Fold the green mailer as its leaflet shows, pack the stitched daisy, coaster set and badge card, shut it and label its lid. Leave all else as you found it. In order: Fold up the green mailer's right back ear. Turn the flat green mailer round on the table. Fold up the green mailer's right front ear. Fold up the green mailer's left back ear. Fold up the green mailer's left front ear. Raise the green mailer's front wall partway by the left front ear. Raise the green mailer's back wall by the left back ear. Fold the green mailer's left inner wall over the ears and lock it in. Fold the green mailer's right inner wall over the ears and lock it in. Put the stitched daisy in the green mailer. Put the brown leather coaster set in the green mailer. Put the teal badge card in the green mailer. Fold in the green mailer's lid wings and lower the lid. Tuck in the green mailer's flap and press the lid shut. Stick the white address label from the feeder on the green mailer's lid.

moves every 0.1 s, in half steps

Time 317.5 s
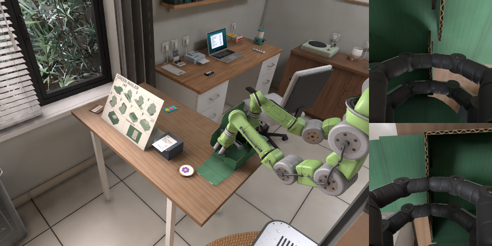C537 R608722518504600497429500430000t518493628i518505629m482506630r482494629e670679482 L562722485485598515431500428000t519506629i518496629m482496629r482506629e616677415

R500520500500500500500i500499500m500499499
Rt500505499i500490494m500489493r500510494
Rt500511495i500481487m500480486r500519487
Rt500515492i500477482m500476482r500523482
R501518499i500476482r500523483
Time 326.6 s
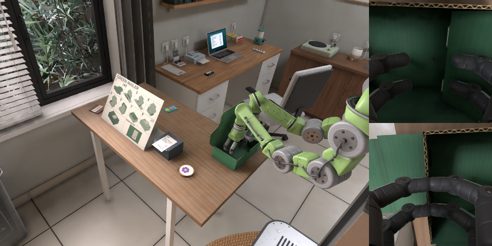C537 R607722518504600496429500430000t519495627i518505628m482505629r482495629e669678482 L582723493499600499430499428046t518531631i518469631m482469631r482531631e617673426

L497506500
L490476491
L478442480
L460430464505500494500t500501501
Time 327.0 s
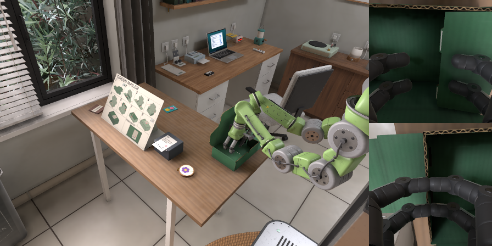C537 R607722518504600496429500430000t519495628i518505628m482505629r482495629e669679482 L580717491500600500431500428045t518530630i518469631m482469631r482531631e616671424

L446440450508500491500
L435454440509500490500
L432464438509500490500
L428480434511500488500
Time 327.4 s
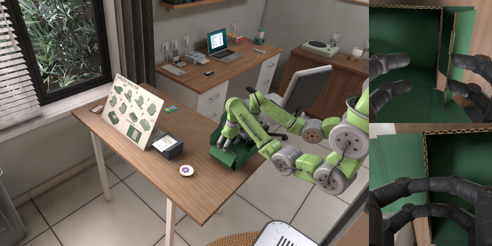C537 R607722518503600497429500430000t519495628i518505628m482505629r482495629e669679482 L568705479506600508431510428046t518531631i518469631m482469631r482531631e611667418

L425498431510500485500
L426510430512500484500
L426514430512500487500
Re505506497 L431522436513500488500e463480473
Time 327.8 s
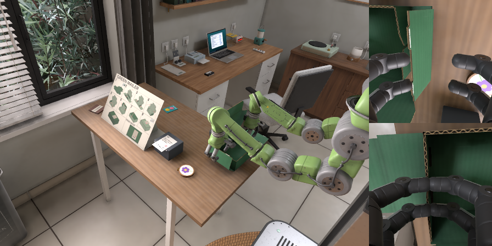C537 R607722518503600497429500430000t519495628i518505628m482505629r482495629e669679482 L553705463517597517433524430046t518531631i518469631m482469631r482531631e604666411

L444534448515500486500
L472554475515500486500
L500572503515500486500
L529560531512500489500
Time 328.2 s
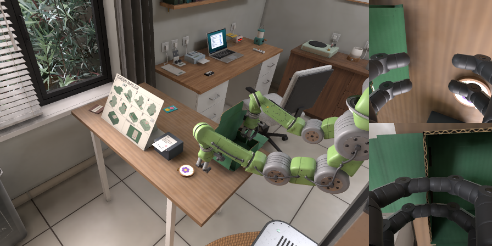C537 R607722518503600497429500430000t519495628i518505628m482505629r482495629e669679482 L547715457527592528436539434046t518531631i518469631m482469631r482531631e599668407

L550538552508500491500
L564526567508500491500
L567526570512500489500
L561520564509498492500
